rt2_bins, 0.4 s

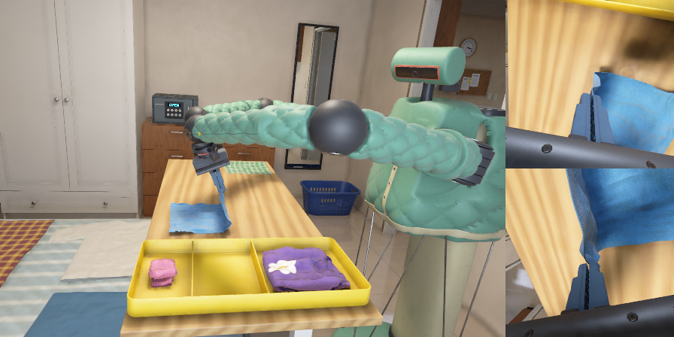R 773 -181 163, -37 0 -93, 93 1 -37, 2. L 767 35 162, -37 0 -93, 93 1 -37, 2. Base. Camera 862 1107 546, -17 -95 -28, -98 16 7

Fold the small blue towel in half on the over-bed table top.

0 157 126 108 128 135 128 245 156 126 106 129 136 128 245 128 128 128
